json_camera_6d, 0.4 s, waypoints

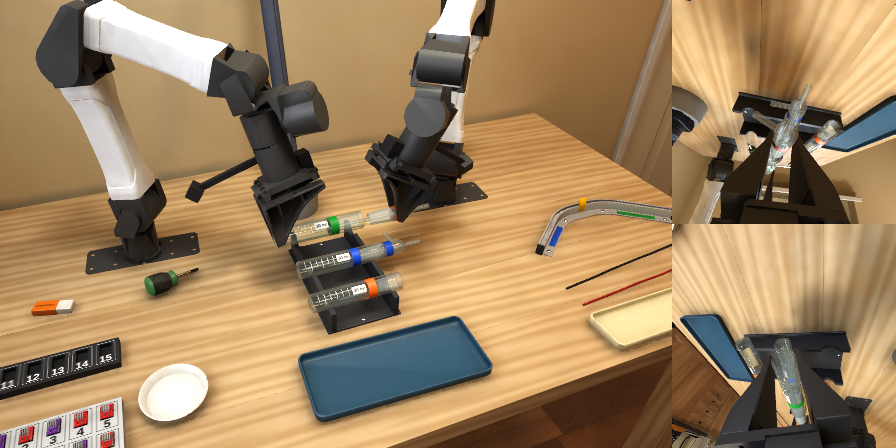R -94 19 841, 30 85 42, -33 -32 89, 30. L 108 -21 900, -46 81 36, 37 54 -76, 25. Camera 617, -1 -81 -59
{"right": {"position": [-0.094, 0.019, 0.841], "rotation": [-0.892, 0.411, -0.187, -0.333, -0.319, 0.887], "gripper": 0.030}, "left": {"position": [0.108, -0.021, 0.900], "rotation": [0.807, 0.221, 0.547, 0.365, 0.540, -0.758], "gripper": 0.025}}

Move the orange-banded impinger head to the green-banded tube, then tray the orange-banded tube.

{"right": {"position": [-0.094, 0.019, 0.841], "rotation": [-0.893, 0.410, -0.186, -0.331, -0.318, 0.888], "gripper": 0.020}, "left": {"position": [0.087, -0.018, 0.895], "rotation": [0.812, 0.221, 0.540, 0.360, 0.539, -0.762], "gripper": 0.015}}
